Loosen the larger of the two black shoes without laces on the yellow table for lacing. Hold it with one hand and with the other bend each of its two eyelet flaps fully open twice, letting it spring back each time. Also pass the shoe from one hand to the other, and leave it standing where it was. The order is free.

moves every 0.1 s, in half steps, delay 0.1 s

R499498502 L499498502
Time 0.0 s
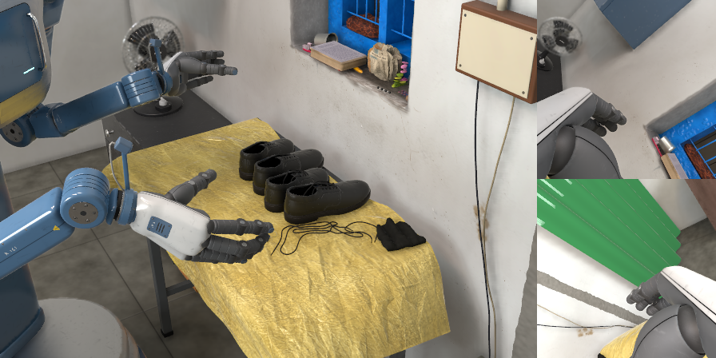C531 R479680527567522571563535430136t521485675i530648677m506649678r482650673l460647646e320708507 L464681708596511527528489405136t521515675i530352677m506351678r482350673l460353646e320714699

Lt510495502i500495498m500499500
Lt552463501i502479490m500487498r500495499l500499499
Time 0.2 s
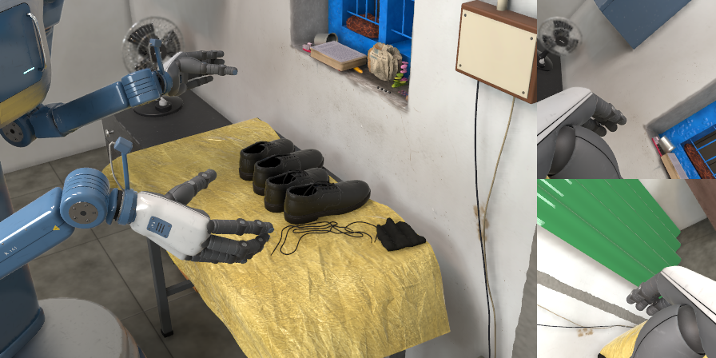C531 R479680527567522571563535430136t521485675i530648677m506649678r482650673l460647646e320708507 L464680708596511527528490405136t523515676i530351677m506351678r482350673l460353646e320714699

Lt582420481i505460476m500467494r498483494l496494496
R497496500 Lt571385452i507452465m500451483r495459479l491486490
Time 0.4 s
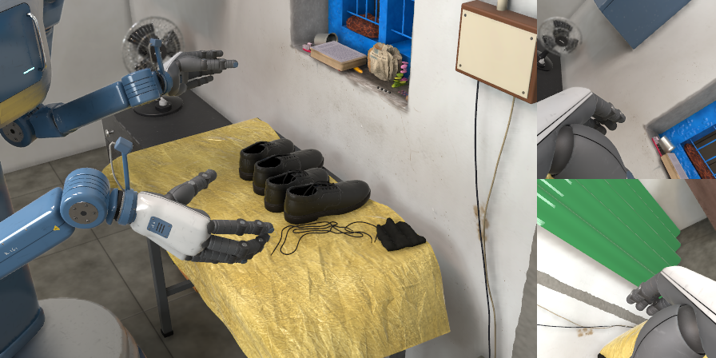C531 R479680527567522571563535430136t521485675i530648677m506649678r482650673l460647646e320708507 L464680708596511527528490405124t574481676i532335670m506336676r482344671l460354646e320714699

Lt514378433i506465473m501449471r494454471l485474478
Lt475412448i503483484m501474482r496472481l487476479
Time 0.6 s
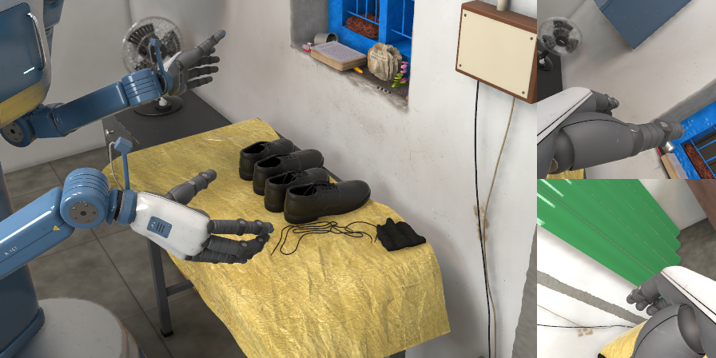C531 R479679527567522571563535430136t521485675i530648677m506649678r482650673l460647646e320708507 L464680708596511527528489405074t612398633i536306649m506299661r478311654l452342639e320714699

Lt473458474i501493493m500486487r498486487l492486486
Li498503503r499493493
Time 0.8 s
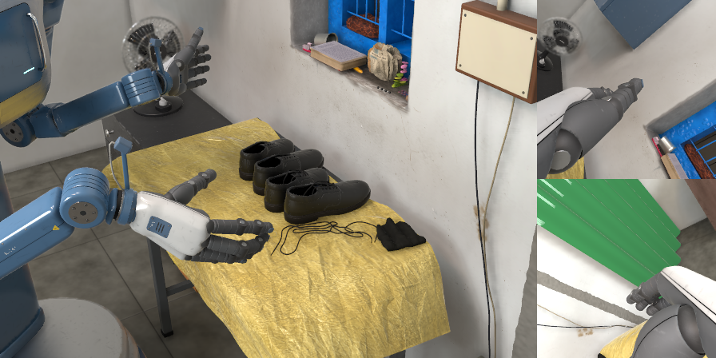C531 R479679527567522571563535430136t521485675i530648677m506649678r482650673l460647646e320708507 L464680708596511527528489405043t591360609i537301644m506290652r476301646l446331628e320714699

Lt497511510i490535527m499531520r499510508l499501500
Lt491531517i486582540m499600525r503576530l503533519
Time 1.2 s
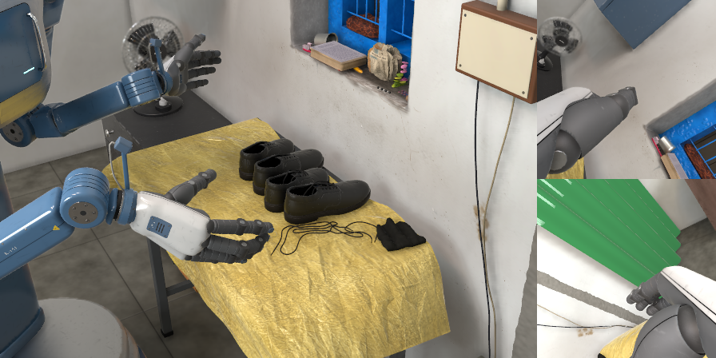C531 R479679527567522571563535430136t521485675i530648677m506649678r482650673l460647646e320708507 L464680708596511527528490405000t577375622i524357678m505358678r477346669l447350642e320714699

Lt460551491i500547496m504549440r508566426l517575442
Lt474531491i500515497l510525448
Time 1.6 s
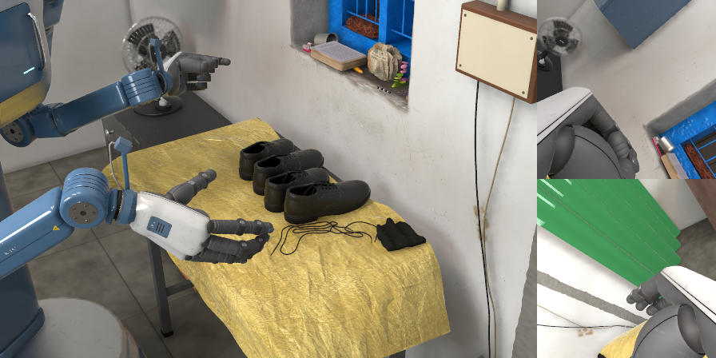C531 R479679527567522571563535430136t521485675i530648677m506649678r482650673l460647646e320708507 L464680708596511527528490405000t534434616i524426679m509438611r486443596l468446587e320714699

Li500502499
Ri501500500m501500500r500485502l500497502 Li501506498
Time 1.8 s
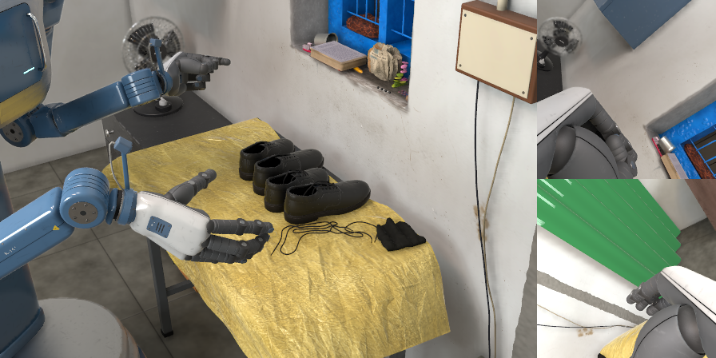C531 R479679527567522571563535430136t521485675i530648677m506649678r482650673l460647646e320708507 L464680708596511527528490405000t531436615i524427678m509438606r486443594l468445585e320714699

Ri503500500m502500500r501441491l502469509 Lt499501499m500500499
Rm503500500r502416458l509424494 Li501504499
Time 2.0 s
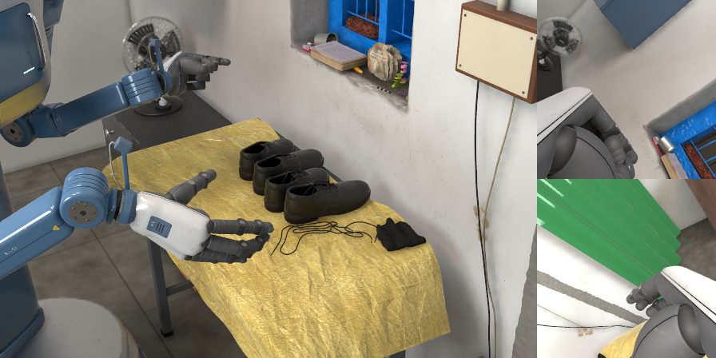C531 R479679527567522571563535430136t521485675i531648677m507649678r482627674l461638650e320708507 L464680708596511527528490405000t530437614i524431677m509438606r486443594l468445585e320714699

Ri503501500r503429424l510414454
R499498502r501467434l505446433 Li499500500
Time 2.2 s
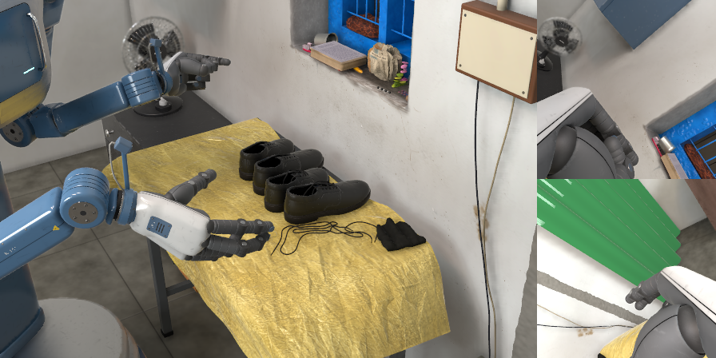C531 R479679527567522571563535430136t521485675i533649677m508649678r484562630l468570638e320708507 L464680708596511527528490405000t530437614i525432677m509438606r486443594l468445585e320714699

Rr501494465l502484452
Rl500501479 Li500499500
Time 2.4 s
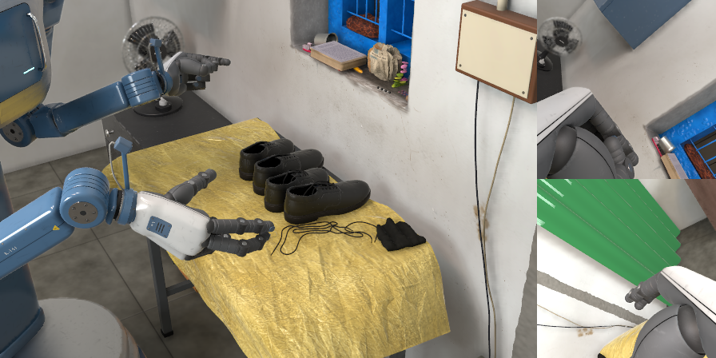C531 R479680527567522571563535430136t521484675i534648677m509649678r485556597l469554592e320708507 L464680708596511527528490405000t530437614i524432677m509438606r486443594l468445585e320714699

Ri500499500r501501497l501501493
R498502516495496496500t500504501i500496501m500496500l501501495 L502506501504506501500e502494534
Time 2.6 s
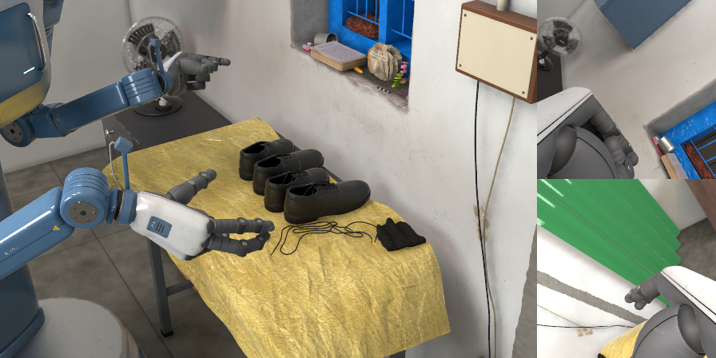C531 R479680527567522571563535430136t521484675i534648677m509649678r485556595l469554588e320708507 L464680708596511527528490405000t530437614i524432677m509438606r486443594l468445585e320714699

R498508539488490493500t500507502i500494501m500493500 L509514502514514505500i500501500e505480589
R499514567478484489500t500510501i500494499m500490500 L514522505523522510500i500500501e502464624
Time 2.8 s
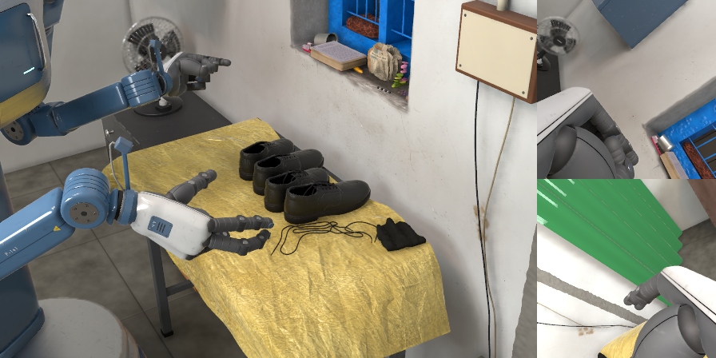C531 R479680528566523572564533431136t521487676i533641679m509647678r486557594l469555585e319708507 L464681708596511525526492404000t530437614i525432677m509438606r486443594l468445585e320714701

R501518591470480483500t500510500i500496498m500489500 L518526509529530512500i500501500e491450628
R499522604467476480500t500511500m500489500 L520528510532534514500e474444611
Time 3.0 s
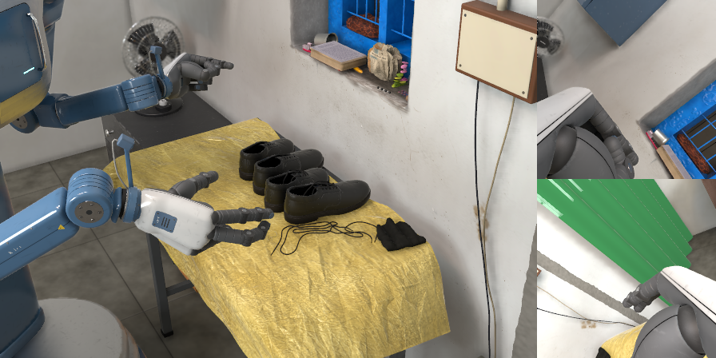C531 R479683539561528574572520433120t522495677i533635679m509639678r486557594l470555585e319709508 L467685708598513515515505401000t530437614i525432677m509438605r486443594l468445585e319707720

R498524609467474480500t500510500i500496499m500489500 L517526510534538515500e473436605
R498524609464474481500t500510500i500493500m500489500 L516524509535538516500e482426614
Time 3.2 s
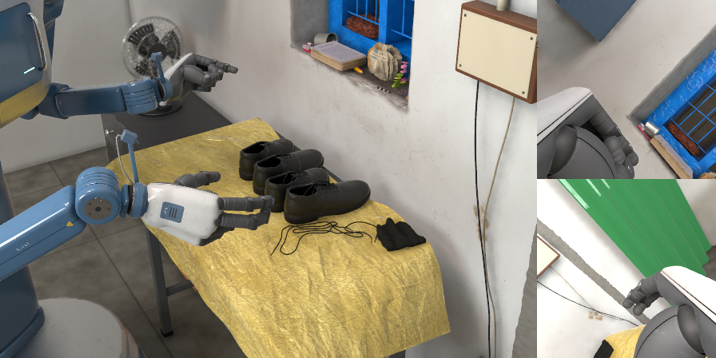C531 R479685550556533576579507439110t522501677i533634678m509632678r486557594l470555585e319709508 L469688708598517505502517401000t530437614i525432677m509438605r486443594l468445585e316701731

R498524609464474481500t500511500i500490500m500489500 L516524512536538515500e496418622
R500522610464474481500t500511500i500490500m500489500 L518522513536536515500e508410622
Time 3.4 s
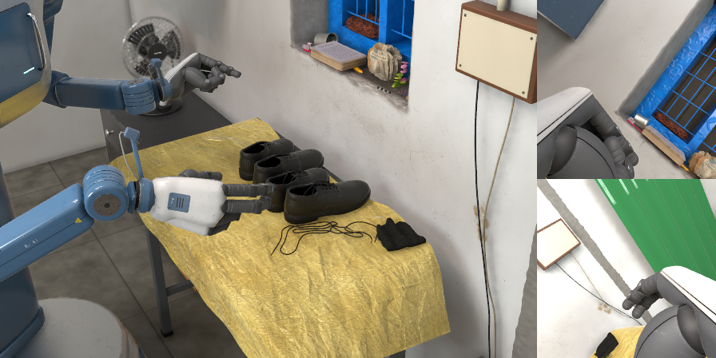C531 R479688558553537576583497444101t522506677i533630678m509626678r486557594l470555585e320709508 L471690708598521496491526404000t530437614i525432677m509438605r486443594l468445585e316697737

R500524610464472481500t500510500i500490500m500489500 L518520513535536516500e516406618
R499524612466472479500t500510500i500489500m500489500 L518514513535536516500e521402608
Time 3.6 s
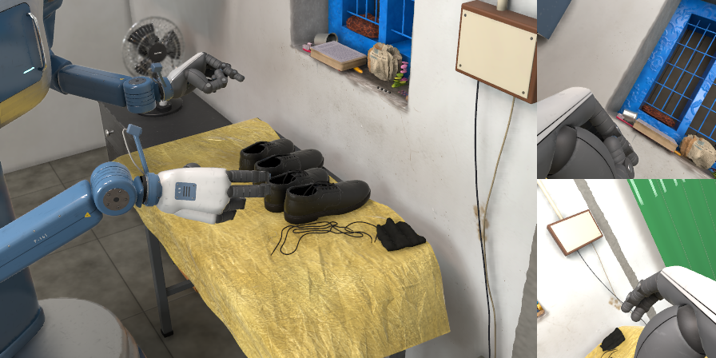C531 R479692573547546575588482456084t522515677i533622678m509617678r486557594l470555585e324707507 L473694710595529485474540412000t530437614i525432677m509438605r486443594l468445585e317684755

R497524610467474480500t500509500i500489500m500489500 L516514512536538515500e507416580
R497522610467474480500t500509500i500489500m500489500 L516512512536538515500e494434551
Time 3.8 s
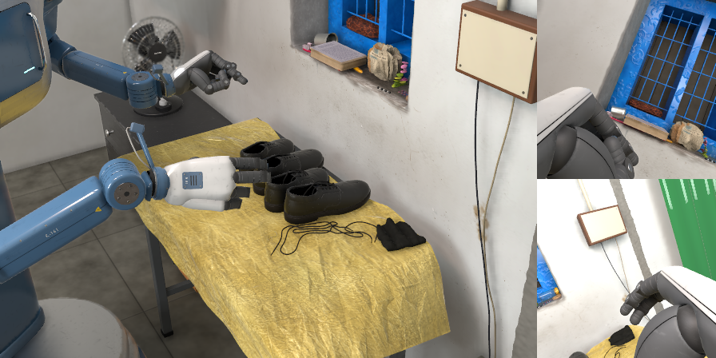C531 R479695584544551574590471467071t522520677i533614678m509610678r486557594l470555585e328707507 L475696710590536477460548422000t530437614i525432677m509438605r486443594l468445585e319674764

R497522610464472481500t500509500i500489500m500495500 L514508511536536515500e489450534
R497520610464472481500t500509500i500495500m500495500 L514504511536536515500e496452532
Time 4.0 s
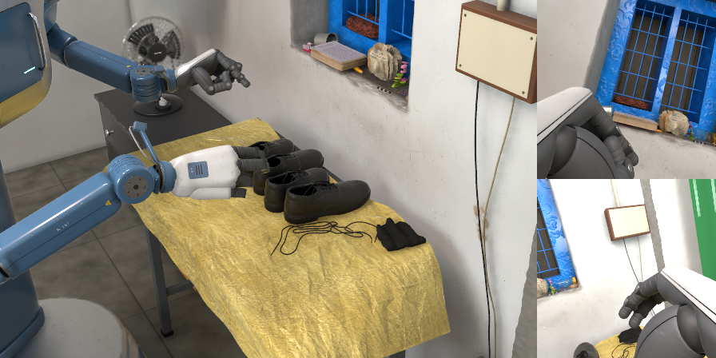C531 R479698595541558571590461480059t522526677i533608678m509604678r486557594l470555585e334706507 L477698711584544470448555435000t530437614i525432677m509438605r486443594l468445585e318669768

R497524610464474481500t500503500i500495500m500497500 L514504508536536515500e506450535
R496524612464474481500t500503500i500496500 L514502508535536514500e519444542
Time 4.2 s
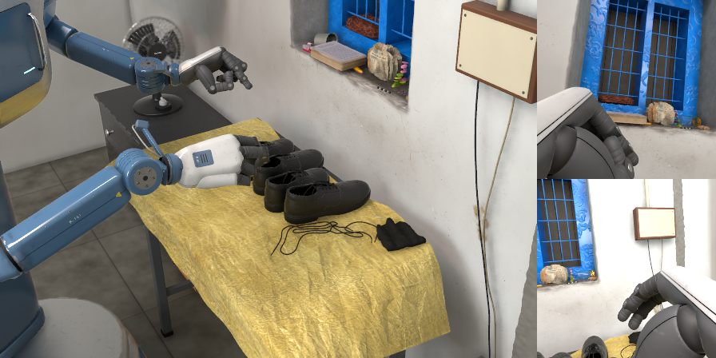C531 R479701606538564566588454494052t522530677i533605678m509603678r486557594l470555585e340705508 L478700712578553466437559450000t530437614i525432677m509438605r486443594l468445585e318664771

R495522614464472481500t500503499m500498499r500500499l500500499 L515500506535536514500e534436548
R496522612466472482500t500511498i500494499m500495499r500500496l501501497 L515498504535536514500e549424557
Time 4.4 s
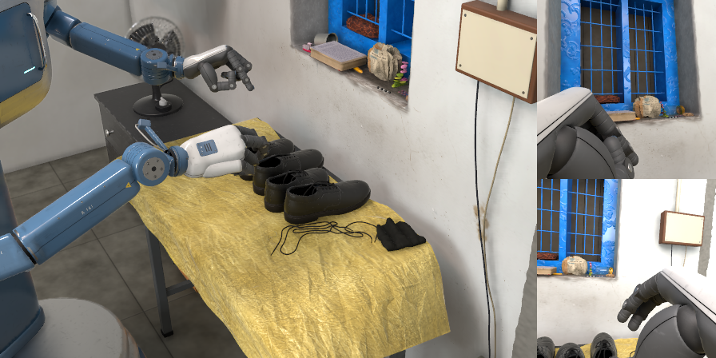C531 R479704618537570561585448508049t522531677i533602678m509601678r486557594l470555585e347703510 L480701712570561463429561466000t530437614i525432677m509438605r486443594l468445585e321657776

R497520613467472480500t500501500i500499500m500499500r500500501l501500500 L514496498536536515500e563412563
R496520595470478483500m500501501r500500502 L510498497530530513500e555430547
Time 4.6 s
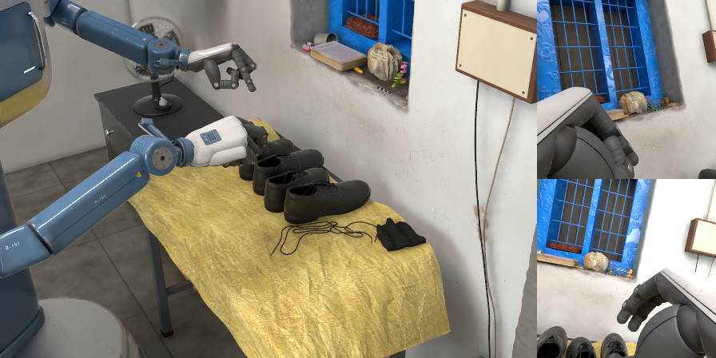C531 R479707629536575556580445523041t522537676i533599678m508599677r486557592l470556583e355701513 L481702713562569463422560483000t530437614i525433677m509438605r486443594l468445585e327648783

R497512568480484487500r500500502 L508496496521522508500e533466522
R494506548486488492500 L502496497516516505500e517492508
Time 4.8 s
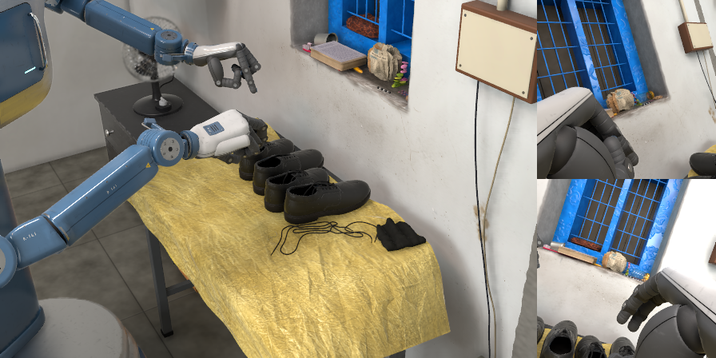C531 R479709637536578552576443532046t521533677i533600678m509601678r486557594l470555585e360699515 L482702712556575463419558495000t530437614i525432677m509438605r486443594l468445585e331644785

R495504539488488493500 L501494496515514504500e514498505
R496506542488490493500 L501496496514512505500e516496505
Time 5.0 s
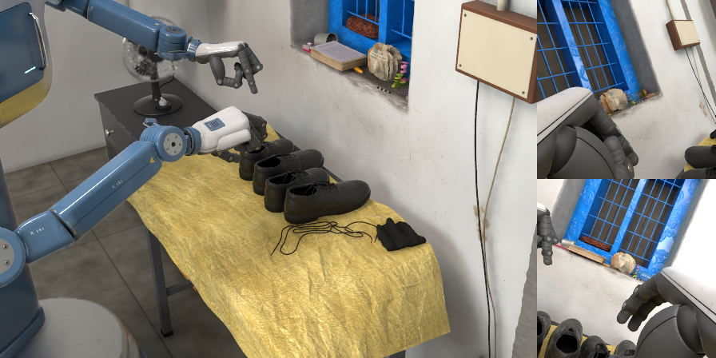C531 R479710641536579549573443538047t521532677i533600678m509601678r486557594l470555585e364698516 L482702712553577465418557502000t530437614i525432677m509438605r486443594l468445585e332643786

R499508542486490492500 L504496498514512505500e518496506
R499510542488490493500 L504498498514512505500e520494507
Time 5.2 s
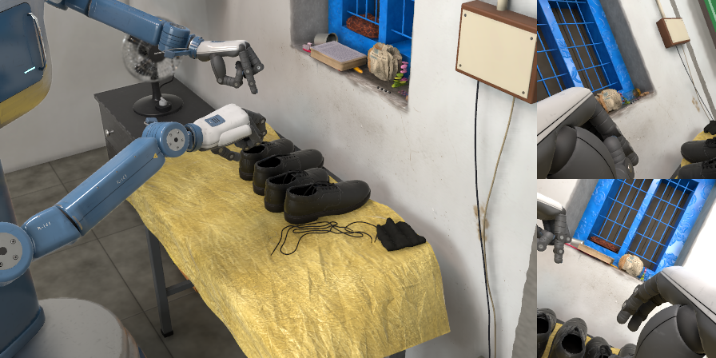C531 R479711645536580547570443543047t521532677i533600678m509601678r486557594l470555585e367697518 L482702712549580466417555509000t530437614i525432677m509438605r486443594l468445585e333643786

R498508539488490493500 L502498497512512504500e520494507
R498506536489492494500 L501498496512514504500e521494506
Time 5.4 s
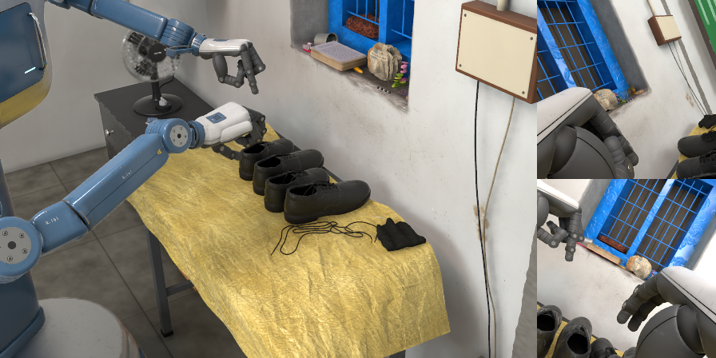C531 R479712649537582544567444548047t521532677i533600678m509601678r486557594l470555585e370695520 L483702712547582468416553515000t530437614i525432677m509438605r486443594l468445585e335642787

R496508535489492494500 L501498496512514504500e521496506
R498508533490492493500 L501496496514512505500e525494506
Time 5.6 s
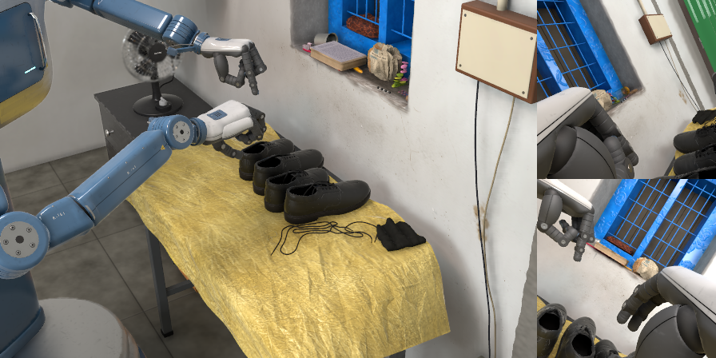C531 R479713652537583543565444551047t521532677i533600678m509601678r486557594l470555585e372695521 L483703712544584468417552519000t530437614i525432677m509438605r486443594l468445585e336642787

R502518537491492496500 L500498493517516508500e531492508
R508530539491494496500 L503498490520520507500e542486511
